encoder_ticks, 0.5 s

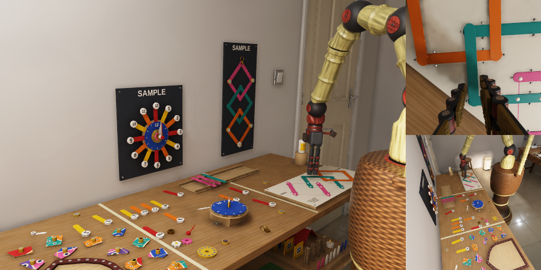R joints 23 27 40 87 0 26 -73, 534 -216 51, 0 0 -100, -76 65 0, 22. Torso joints 263. Base. Camera -344 1097 527, 77 -60 -21, -62 -79 1
2313,2353,2503,3040,2050,2339,1215,22,263,0,0,2048

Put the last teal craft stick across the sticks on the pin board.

2154,2392,2472,2983,2046,2388,1555,22,263,0,0,2048
